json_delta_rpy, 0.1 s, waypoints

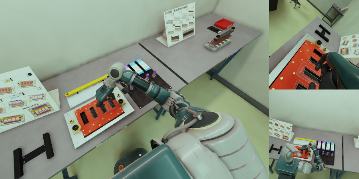R 436 -38 976, -1 1 -100, -9 100 1, 20, tips 16 23 107, 17 71 107, 6 45 65, -10 41 58, -22 41 52. Base. Head -30 56. Camera 115 -39 1540, 48 -28 -83, -50 -87 0

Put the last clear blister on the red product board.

{"arm": {"position": {"x": 8.1, "y": 95.6, "z": -4.5}, "rotation": {"roll": -0.2, "pitch": -0.5, "yaw": 0.4}, "grip": 0.05, "thumb": {"thumb_x": 0.7, "thumb_y": 3.5, "thumb_z": -0.7}, "index": {"index_x": 0.5, "index_y": -3.6, "index_z": -1.1}, "middle": {"middle_x": 0.0, "middle_y": 0.1, "middle_z": 0.0}, "ring": {"ring_x": 0.4, "ring_y": -1.3, "ring_z": 1.0}, "little": {"little_x": 0.3, "little_y": 0.0, "little_z": -0.1}}, "base": {"forward": -0.2, "left": 0.2, "turn_left": 0.0}, "head": {"pan": 0.2, "tilt": -0.1}}
